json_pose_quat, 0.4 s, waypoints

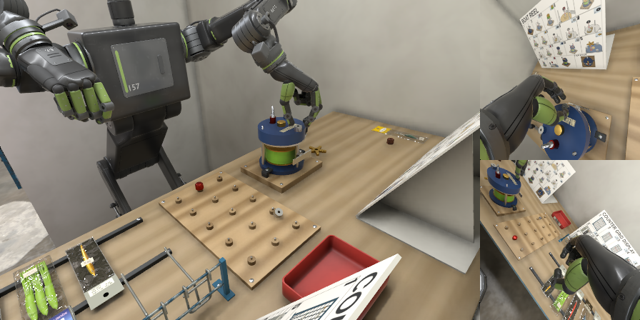R 384 -241 234, 0 0 -100, 91 42 0, 13, tips 18 27 106, 18 67 108, 6 43 74, -10 40 66, -22 39 60. L 541 158 159, 1 0 -100, -71 -70 0, 20, tips 15 -29 125, 24 -65 126, 6 -64 125, -10 -40 66, -21 -39 59. Base. Camera 919 -343 408, -67 55 -49, 66 75 -7
{"right": {"position": [0.384, -0.241, 0.234], "rotation": [0.001, 0.539, 0.842, 0.002], "gripper": 0.013, "thumb": [0.018, 0.027, 0.106], "index": [0.018, 0.067, 0.108], "middle": [0.006, 0.043, 0.074], "ring": [-0.010, 0.040, 0.066], "little": [-0.022, 0.039, 0.060]}, "left": {"position": [0.541, 0.158, 0.159], "rotation": [0.000, 0.923, -0.386, 0.004], "gripper": 0.020, "thumb": [0.015, -0.029, 0.125], "index": [0.024, -0.065, 0.126], "middle": [0.006, -0.064, 0.125], "ring": [-0.010, -0.040, 0.066], "little": [-0.021, -0.039, 0.059]}, "base": [0.000, 0.000, 0.000]}

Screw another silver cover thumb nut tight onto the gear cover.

{"right": {"position": [0.384, -0.242, 0.233], "rotation": [0.000, 0.539, 0.842, 0.003], "gripper": 0.014, "thumb": [0.018, 0.026, 0.106], "index": [0.017, 0.068, 0.108], "middle": [0.006, 0.044, 0.074], "little": [-0.021, 0.039, 0.059]}, "left": {"position": [0.540, 0.157, 0.150], "rotation": [-0.002, 0.998, 0.068, 0.000], "index": [0.025, -0.064, 0.126], "middle": [0.006, -0.063, 0.125]}, "base": [0.000, 0.000, 0.001]}
